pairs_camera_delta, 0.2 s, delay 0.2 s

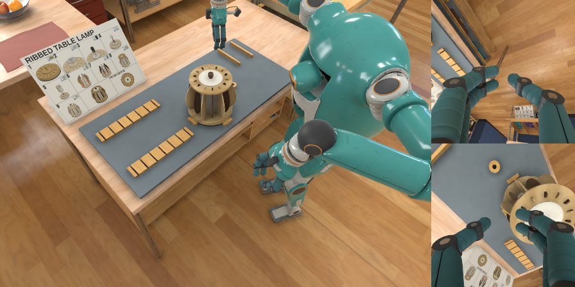R 6 -401 1111, -4 61 79, 22 78 -59, 36, tips 0 -27 145, 12 26 147, -12 26 147. L 125 90 755, -32 43 84, 22 90 -38, 12, tips 0 15 145, 12 -14 146, -12 -14 147. Base. Camera 953, 2 -59 -81

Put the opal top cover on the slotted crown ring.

done
